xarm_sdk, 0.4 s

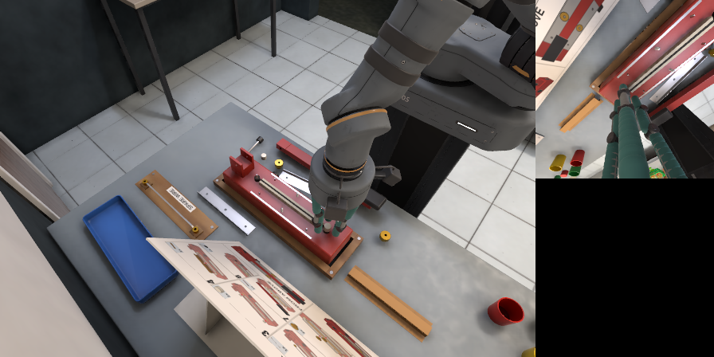R 425 1 84, -1 0 -100, -1 -100 0, 27. Base. Camera 724 129 665, -42 -42 -80, -68 74 -3
arm.set_servo_cartesian([424.7, 0.6, 84.4, -179.8, 0.5, -0.3])
arm.set_gripper_position(177)
base.move(0.0, 0.0, 0.0)

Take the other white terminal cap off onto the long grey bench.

arm.set_servo_cartesian([424.7, 0.8, 82.5, -179.8, 0.4, -0.3])
arm.set_gripper_position(44)
base.move(0.0, 0.1, 0.0)
